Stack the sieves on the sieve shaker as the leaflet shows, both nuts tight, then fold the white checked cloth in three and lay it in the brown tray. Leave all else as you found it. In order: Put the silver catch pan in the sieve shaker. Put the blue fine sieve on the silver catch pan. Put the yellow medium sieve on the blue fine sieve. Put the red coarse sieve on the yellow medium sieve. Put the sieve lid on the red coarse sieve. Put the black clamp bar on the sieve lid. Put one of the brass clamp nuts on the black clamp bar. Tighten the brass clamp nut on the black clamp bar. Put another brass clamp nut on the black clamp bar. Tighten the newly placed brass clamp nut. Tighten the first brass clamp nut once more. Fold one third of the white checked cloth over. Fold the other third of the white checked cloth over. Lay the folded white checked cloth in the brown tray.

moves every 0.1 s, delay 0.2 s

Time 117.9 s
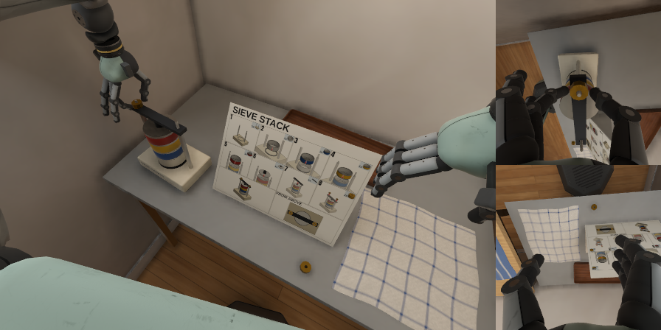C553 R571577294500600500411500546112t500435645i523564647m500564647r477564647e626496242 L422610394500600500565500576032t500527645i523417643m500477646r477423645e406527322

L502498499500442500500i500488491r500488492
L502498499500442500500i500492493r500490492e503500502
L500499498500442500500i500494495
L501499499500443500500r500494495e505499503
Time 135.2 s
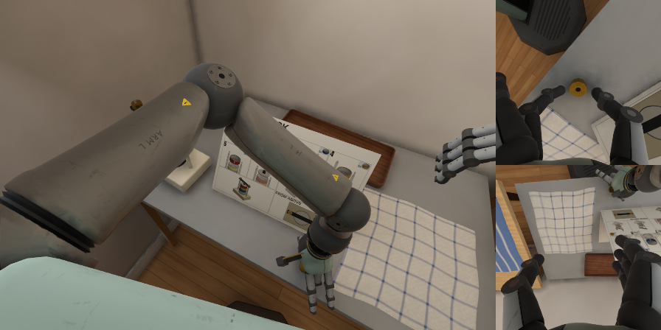C553 R598578300500600500411500546112t500435645i523564647m500564647r477564647e633502235 L544668293500600500480500598041t500530645i523398629m500472646r477398630e491559327

Lt500487497i500505504m500518494r500504504
Lt500483495i500506505m500523491r500508506
Li500506505m500519493r500507506
Lt500484495i500506505m500519493r500506505
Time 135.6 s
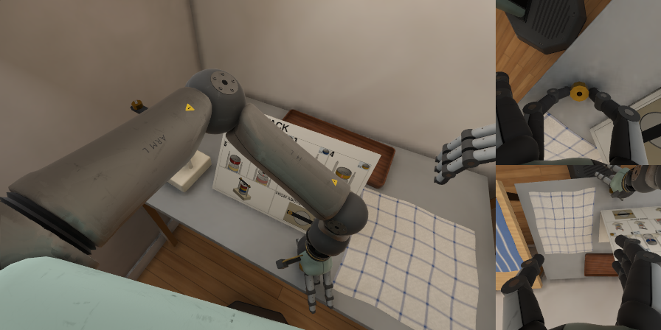C552 R598578300500600500411500546112t500435645i523564647m500564647r477564647e633502235 L544671294500600501477499597025t500524644i523401632m500482645r477400632e491561327

Li500507505r500507505
Li500507504r500505504
L499499497i500507504
L499485498499500499500i500507504r500503502
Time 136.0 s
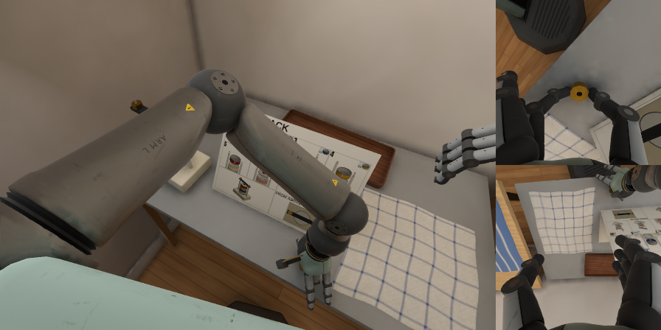C552 R598578300500600500411500546112t500435645i523564647m500564647r477564647e633502235 L544671294500600501477499597024t500523644i523408638m500482645r477409639e491561327

L498468500499498499500i500507504m500520492
L493453505500494500500i500507504
L486446510500489500500i500506503
L478451516500482500500e469466512
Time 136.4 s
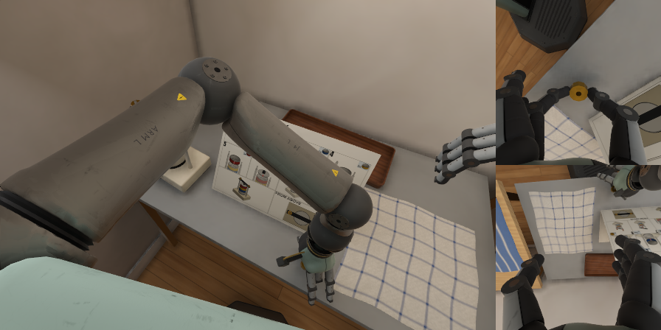C553 R598578300500600500411500546112t500435645i523564647m500564647r477564647e633502235 L544665293500600500476500597024t500522644i523416642m500481645r477412640e489557328

L472461522500476500500e465462510
L468472525499473501500e463470508
L466478528499470501500e457482509
L465482527500469500500
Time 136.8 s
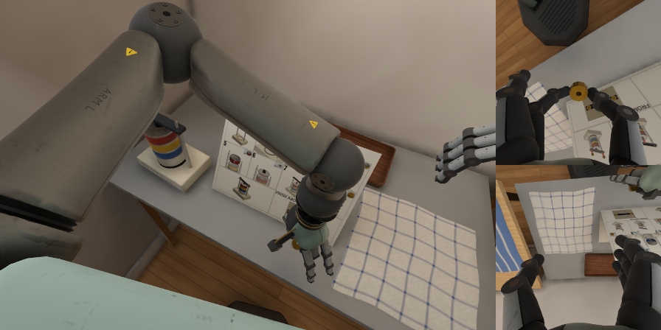C553 R598577300500600500411500546112t500435645i523564647m500564647r477564647e633502235 L534642302501600500448500585024t500522644i523421645m500481645r477412641e477542333

L464481528500470500500e456484503
L465481527500470501500e459477499
L466481527500469501500e459481497
L466482527500470500500
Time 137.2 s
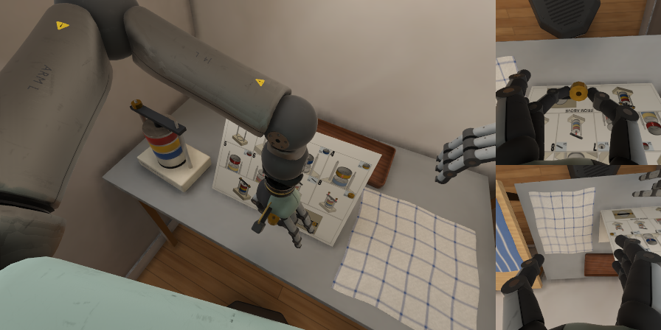C553 R598577300500600500411500546112t500435645i523564647m500564647r477564647e633502234 L519634314500600500415500553024t500522644i523421645m500481645r477412641e457534335

L465482528500470500500
L464482529500469500500e461482489
L465482527500470501500e467480487
L465481527500470501500e465490488
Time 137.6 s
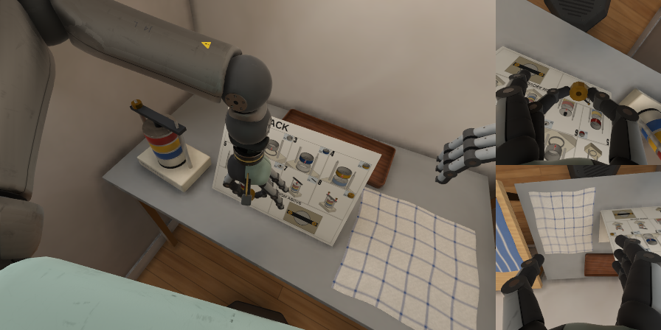C553 R598577300500600500411500546112t500435645i523564647m500564647r477564647e633502235 L504626327501600500400501508024t500522644i523421645m500481645r477412641e438528334

L465482527500470500500e466496488
L466481528500470500500e471488485
L465481528500469500500e475488485
L465481527500470501500e476494487
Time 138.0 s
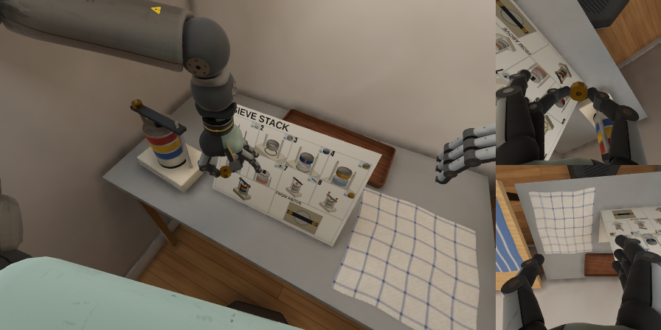C553 R598577300500600500411500546112t500435645i523564647m500564647r477564647e633502235 L489619339500600500407500463024t500522644i523421645m500481645r477412641e422522328

L465481528500469501500e479497488
L465482528500469500500e483491486
L466482527500470500500e487491488
L466481527500470501500e489495491
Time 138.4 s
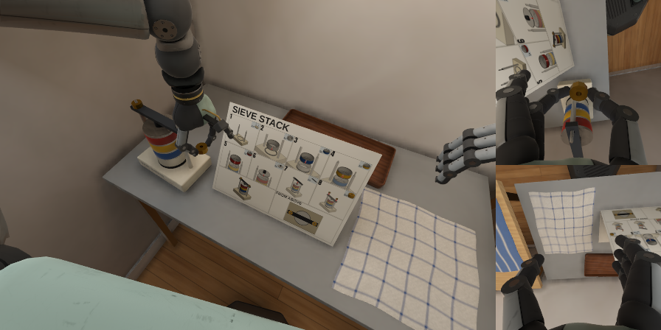C553 R599577300500600500411500546112t500435645i523564647m500564647r477564647e633502235 L474611351500600500434500425024t500522644i523421645m500481645r477412641e411519321

L466482527500471501500e492499494
L467482527501471501500e496494494
L470484524500473501500e500490494
L478489517500480500500e502493497
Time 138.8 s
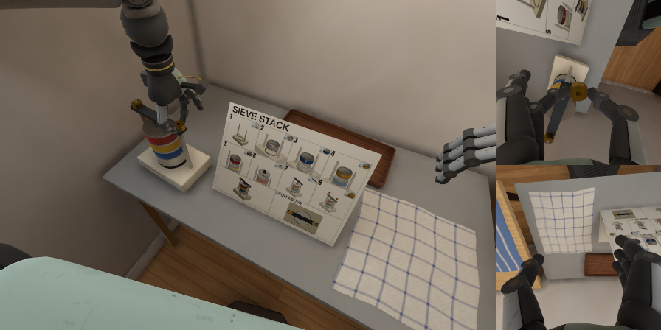C553 R599577300500600500411500546112t500435645i523564647m500564647r477564647e633502235 L459603364500600499474500403024t500522644i523421645m500481645r477412641e405517316

L486495510501488500500
L493498505501494501500
hold
hold
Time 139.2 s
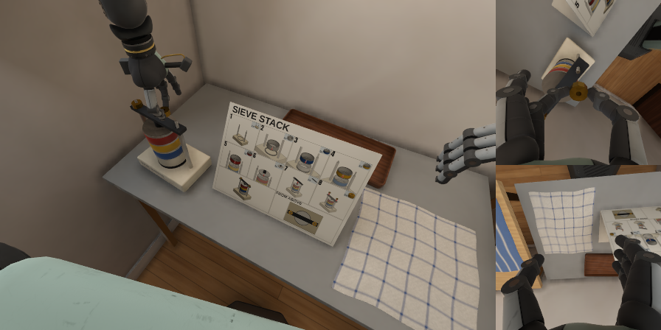C553 R598577300500600500411500546112t500435645i523564647m500564647r477564647e633502234 L451599371501600500501500400024t500522644i523421645m500481645r477412641e404514314

L500499498500500500500
L502500498
L511505499
L519511499
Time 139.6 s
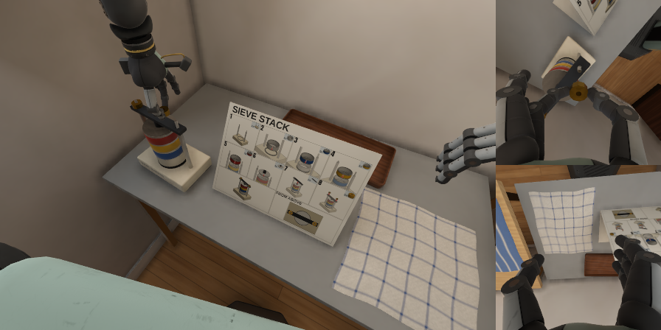C553 R598577300500600500411500546112t500435645i523564647m500564647r477564647e633502234 L451599371500600500502500400024t500522644i523421645m500481645r477412641e404514314

L515512499
L505509499
L500507499
L499507498
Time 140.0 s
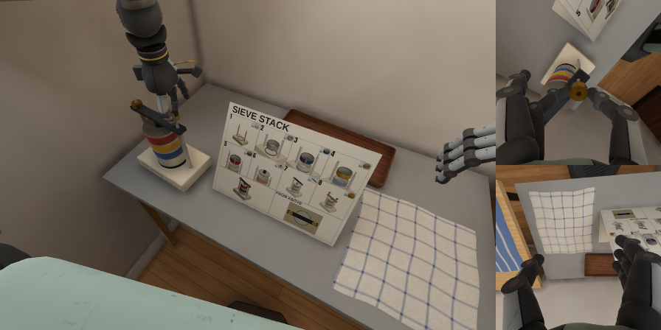C553 R598577300500600500411500546112t500435645i523564647m500564647r477564647e633502234 L456604371500600500502500400024t500522644i523421645m500481645r477412641e407515317

L499506498
L500504499
L500502499
hold
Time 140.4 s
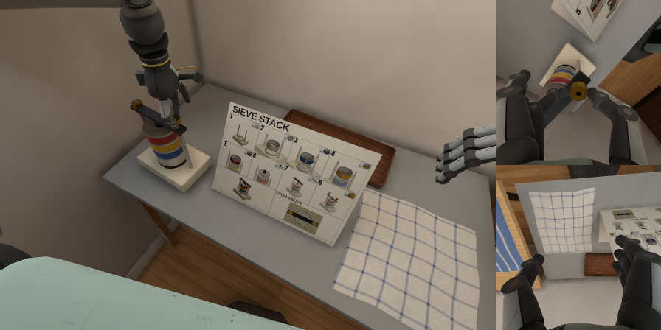C553 R599577300500600500411500546112t500435645i523564647m500564647r477564647e633502234 L456607371500600500502500400024t500522644i523421645m500481645r477412641e407517318

hold
hold
hold
Lt500486496i500501500m500522491
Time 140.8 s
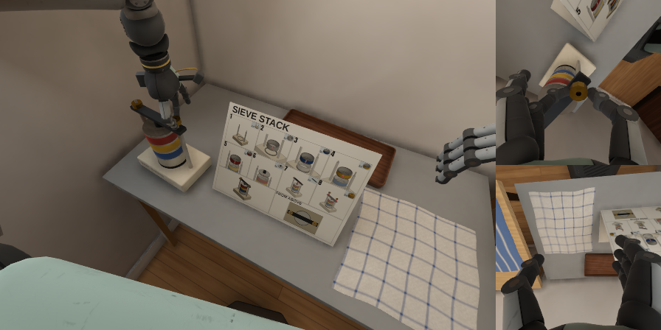C553 R598577300500600500411500546112t500435645i523564647m500564647r477564647e633502234 L456607371500600500502500400024t500522644i523421645m500481645r477412641e407518318

L500498498
hold
hold
L500499498
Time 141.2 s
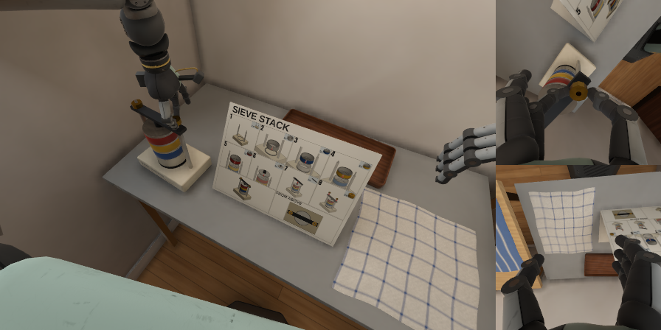C553 R598577300500600500411500546112t500435645i523564647m500564647r477564647e633502234 L456607371500600500502500400024t500522644i523423645m500481645r477412641e407517318

hold
L500501498
L500504498
L500506498
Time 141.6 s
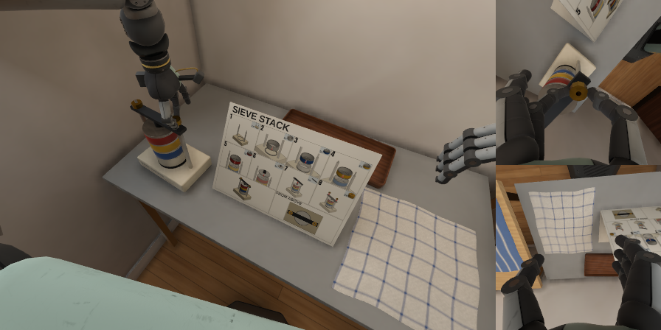C553 R598577300500600500411500546112t500435645i523564647m500564647r477564647e633502234 L456607371500600500502500400024t500522645i523423645m500481645r477412641e407517318

L500506498
L500504498
L500502498
hold
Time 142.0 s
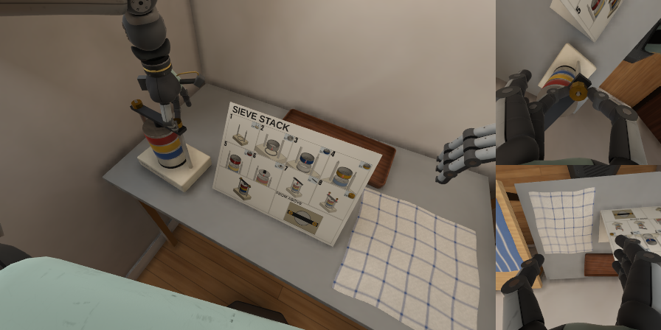C553 R598577300500600500411500546112t500435645i523564647m500564647r477564647e633502234 L456609371500600500502500400024t500522645i523423645m500481646r477412641e407519318

hold
L500500498500524500500e504495500
L500499498500548500500
L500499498500557500500e507490499
L501499498500557500500e505495500
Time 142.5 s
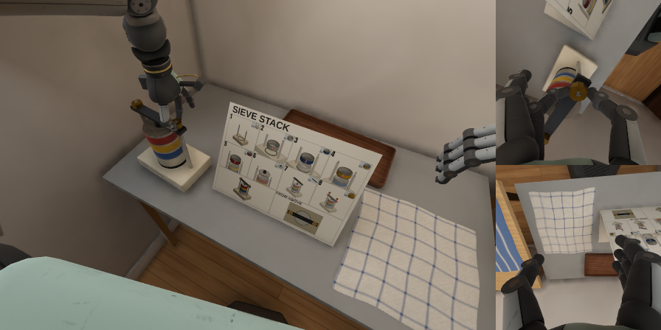C553 R598577300500600500411500546112t500435645i523564647m500564647r477564647e634502234 L457610371500600500477500403023t500522644i523423645m500481646r477412641e407518318

L501498498500557500500
L501498499500558499500
L501498499501557499500e500503502
L501498498501557500500
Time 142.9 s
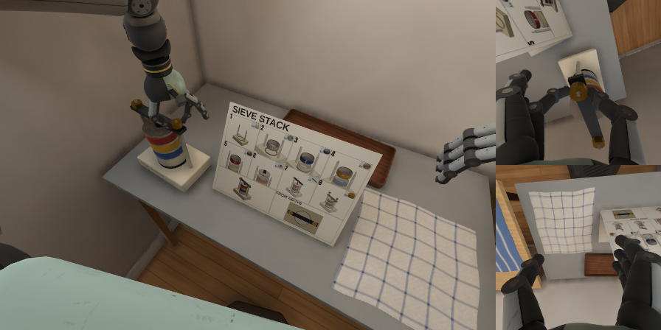C553 R599577300500600500411500546112t500435645i523564647m500564647r477564647e634502234 L457610371500600500411500454023t500522645i523423645m500481646r477412641e409515318

L501498498501557500500
L501498498500558500500e502501502
L501498498500558500500
L501498498501557499500
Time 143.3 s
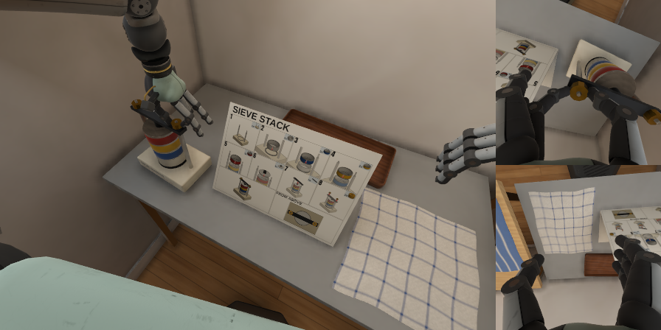C553 R599577300500600500411500546112t500435645i523564647m500564647r477564647e634502234 L457610371500600500407500536023t500523645i523423645m500481646r477412641e409515317

L501498498501557499500e501501501
L501498498501556500500
L501498498500558500500t500485494m500520491e502503503
L502498498500557500500
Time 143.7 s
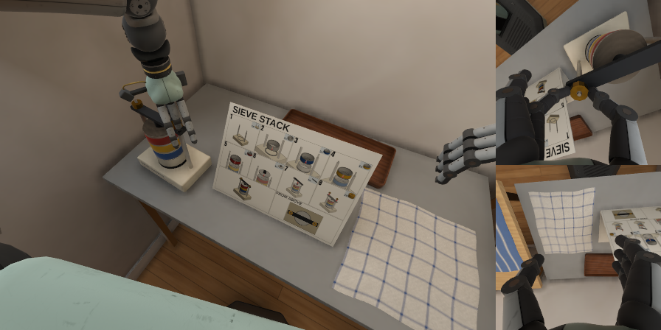C553 R599577300500600500411500546112t500435645i523564647m500564647r477564647e634502234 L456610371500600500457500590023t500523645i523423645m500482646r477412641e408515317

L501498498501556499500
L501498498501558499500e501501501
L501498498501558500500
L501498498501557500500e502502502
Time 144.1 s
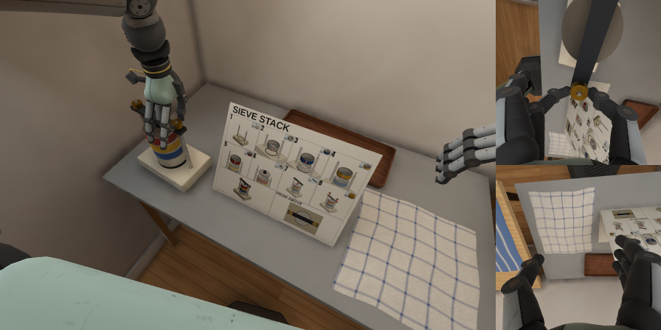C553 R599577300500600500411500546112t500435645i523564647m500564647r477564647e634502234 L456610371500600500550500587023t500523645i523423645m500482646r477412641e408515317

L502498498500557500500
L501498498500557500500e502502502
L501498498501557499500
L501498498501557499500t500490497m500516494
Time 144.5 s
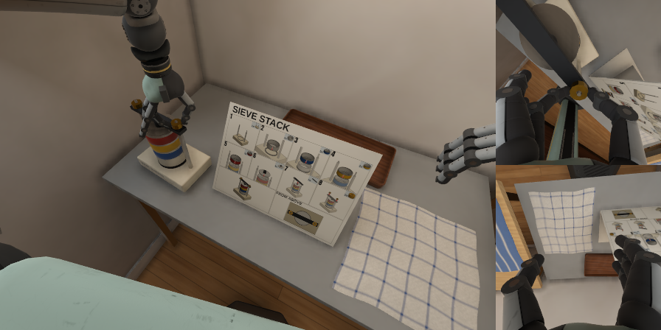C553 R599577300500600500411500546112t500435645i523564647m500564647r477564647e634502234 L456610371500600500598500519023t500522644i523423645m500481646r477412641e408515317

L501498498501557500500t500497499m500506498
L501498498500548500500t500501500m500501500
L501498498500510500500m500499500
L500499499500467500500t500502500
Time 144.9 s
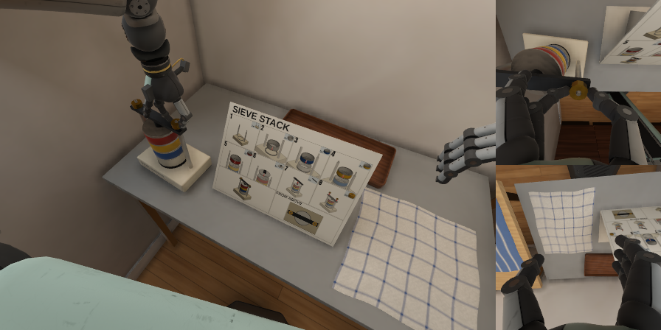C553 R599577300500600500411500546112t500435645i523564647m500564647r477564647e634502234 L456610371500600500579500439025t500522644i523423645m500480646r477412641e409514317

L500499499500446500500t500502500m500501499
L499499498500443500500t500504500i500498499m500499499r500499499
L500499498500442500500
L500500498499442500500t500502500m500498500e499507504
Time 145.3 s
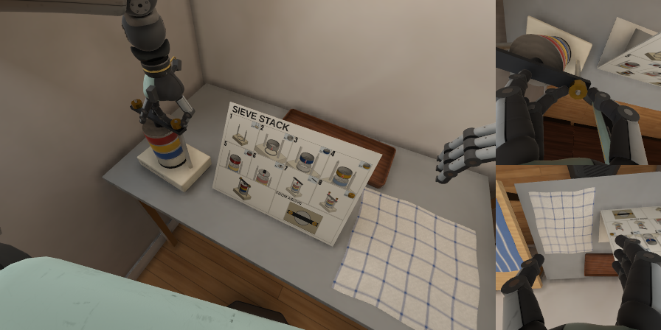C553 R598577300500600500411500546112t500435645i523564647m500564647r477564647e633502234 L456609371500600500598500482029t500524644i523422645m500478646r477412641e408516318

L500499499499442500500t500501500i500490495m500498500r500494496
L500499499500442500500t500501501i500487493m500498501r500490493
L500500499500443500500i500483490m500498501r500489492
L500500498499442500500i500486490r500492493e504500502
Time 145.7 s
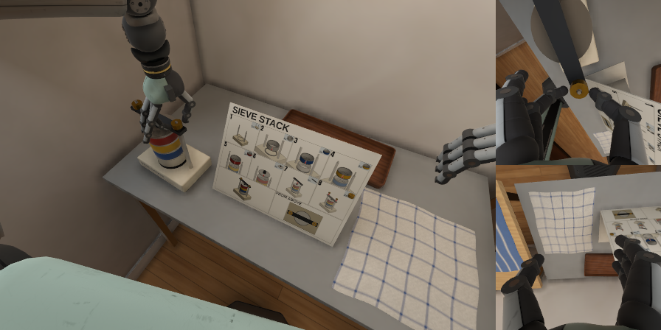C553 R598578300500600500411500546112t500435645i523564647m500564647r477564647e633502235 L456610371500600500578500563033t500526644i523416642m500476646r477409638e406520319

L500499499499443500500t500501500i500490492r500495495e506495501
L501498499500441501500r500496497
L501499498500442501500i500496497r500498498e502502502
L500499499499443500500r500496496e503498501
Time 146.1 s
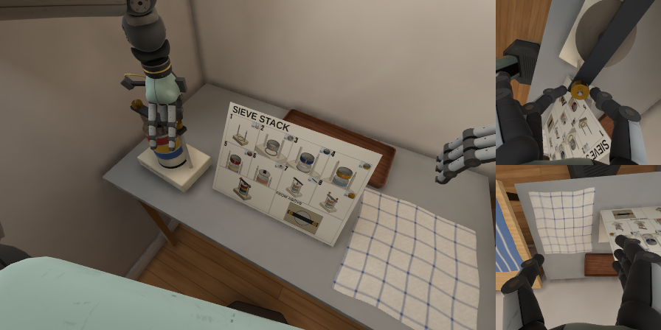C553 R599577300500600500411500546112t500435645i523564647m500564647r477564647e633502234 L457610370500600500501500600036t500528645i523400631m500474646r477402633e406521319

L500499500500442500500
L500499499500443500500r500498498e502502502
L500500499500443500500e504497501
L500499500500442500500
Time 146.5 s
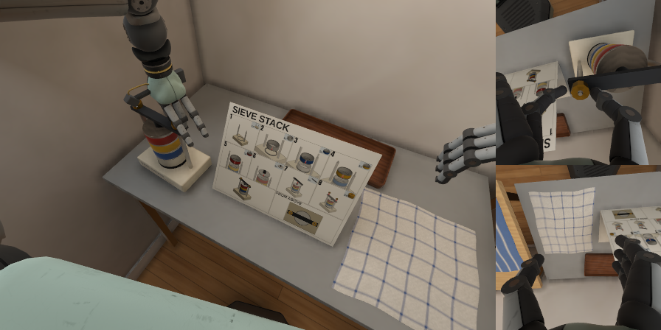C553 R598577300500600500411500546112t500435645i523564647m500564647r477564647e633502235 L457610371500600500425500566036t500528645i523397629m500474646r477398629e406521319

L500499499499442500500e502501502
L499499499499443500500e504497501
L500499500500443500500
L499499499500442500500e501503502
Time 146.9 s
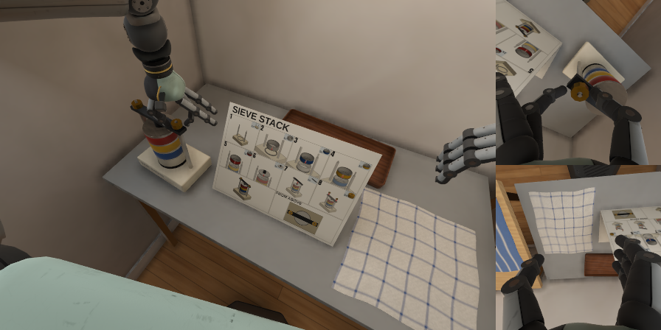C553 R598577300500600500411500546112t500435645i523564647m500564647r477564647e633502234 L457610371500600500401500484036t500528645i523397629m500474646r477398629e406521319

L499499499500443500500e502497500
L499499499500442500500t500498500m500501500
L499499499499443500500t500495500m500505500e500505502
L499500499499446500500t500495500
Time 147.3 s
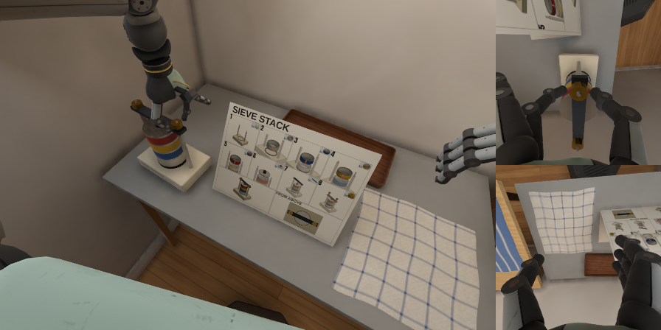C553 R598577300500600500411500546112t500435645i523564647m500564647r477564647e633502234 L457610371500600500448500415036t500528645i523397629m500474646r477398629e406521319

L500500499500466500500t500495500m500505500
Lt500498500m500502500
Lt500495498i500502501m500509497r500503502
Lt500489496i500505504m500517493r500505504
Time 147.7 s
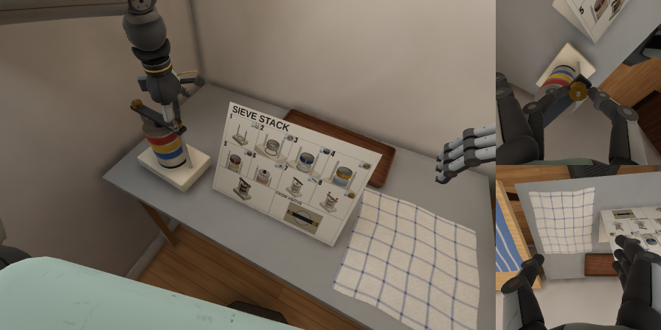C553 R598577300500600500411500546112t500435645i523564647m500564647r477564647e633502234 L457610371500600500507500400028t500524645i523397629m500478647r477398629e405523320

L499499499500504500500t500485494i500506505m500523490r500506505
L500498499500524500500i500506505m500522491r500506505
L500498498501546500500t500485495i500506505m500522491r500506505e505492500
L500498498501556500500i500507505r500507505
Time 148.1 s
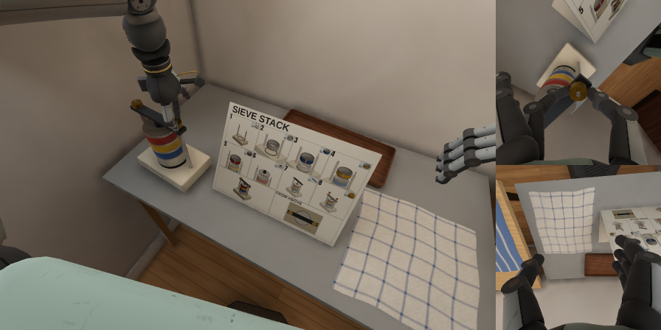C553 R598577300500600500411500546112t500435645i523564647m500564647r477564647e633502234 L457610371500600500502500400023t500521644i523402633m500481646r477403633e405523320

L501498498501557500500i500507505r500507504
L501498499500557500500i500507504r500507504e506491499
L501498499500558500500i500507504r500507504
L501498498501557499500i500506503r500506503e506491499
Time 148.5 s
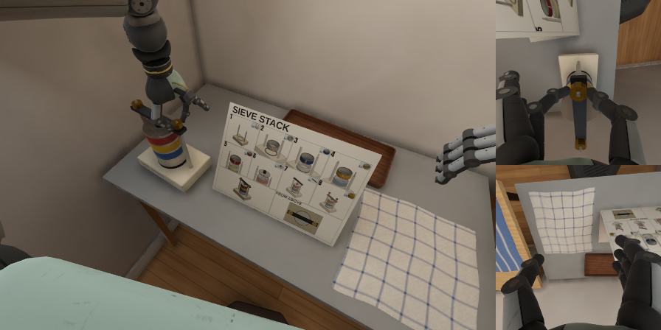C553 R598577300500600500411500546112t500435645i523564647m500564647r477564647e634502234 L457610371500600500428500431023t500521644i523410639m500481646r477411639e406521319

L501498498501556499500i500506503r500506503
L501498498500558500500i500505503r500505503
L502498498500558500500i500505502r500504502
L502498498501558499500r500504502e502499500
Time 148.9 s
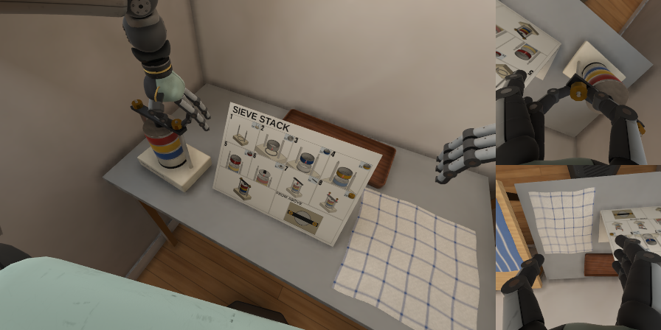C553 R599577300500600500411500546112t500435645i523564647m500564647r477564647e634502234 L457610371500600500400500499023t500522644i523417643m500481646r477417642e408517318

L502498497501557499500
L501498497500557500500e501502502
L501498497500558500500
L502499497500557499500e501502502
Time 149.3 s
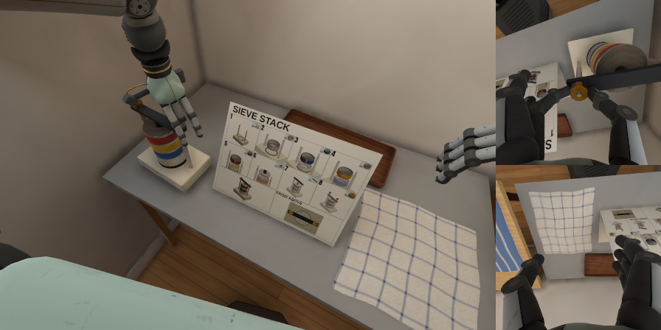C553 R599577300500600500411500546112t500435645i523564647m500564647r477564647e634502234 L457610371500600500444500583023t500522645i523422645m500482646r477422645e409515317

L502498497501559499500
L501498497501559500500e501501501
L501498497500557500500e502503503
L501498497500558500500
